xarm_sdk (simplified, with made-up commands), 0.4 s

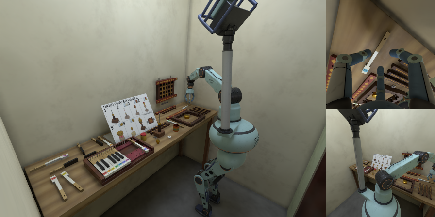R 535 -385 70, -2 1 -100, -100 -5 2, 49, tips 0 -33 147, 28 16 147, -28 16 146. Base. Camera -365 1116 649, 61 -70 -37, -75 -66 1
arm.set_servo_cartesian([535.4, -385.1, 69.7, 179.0, 0.5, -87.2])
arm.set_gripper_position(295)
arm.move_thumb(0.0, -32.8, 146.7)
arm.move_index(28.1, 16.0, 146.7)
arm.move_middle(-28.4, 16.3, 146.1)
base.move(0.0, 0.0, 0.0)

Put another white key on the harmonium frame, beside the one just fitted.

arm.set_servo_cartesian([535.2, -385.5, 47.9, 179.2, 0.3, -87.3])
arm.move_thumb(0.0, -33.6, 146.6)
arm.move_index(28.3, 16.1, 146.8)
arm.move_middle(-29.3, 16.4, 146.6)
base.move(0.0, 0.1, 0.0)
